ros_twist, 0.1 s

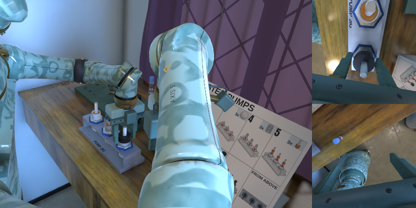R 442 -233 283, 0 0 -100, 0 -100 0, 110. L 467 100 96, -1 -1 -100, 99 16 -1, 50. Base. Camera 259 -547 614, 37 78 -50, 92 -39 8

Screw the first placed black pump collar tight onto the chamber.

right_twist: {linear: {x: 0.000, y: 0.000, z: 0.000}, angular: {x: 0.00, y: 0.00, z: 0.00}}
right_gripper: {position: 0.110}
left_twist: {linear: {x: 0.006, y: -0.010, z: 0.001}, angular: {x: 0.00, y: 0.02, z: 0.90}}
left_gripper: {position: 0.056}
cmd_vel: {linear: {x: 0.000, y: 0.000}, angular: {z: 0.00}}
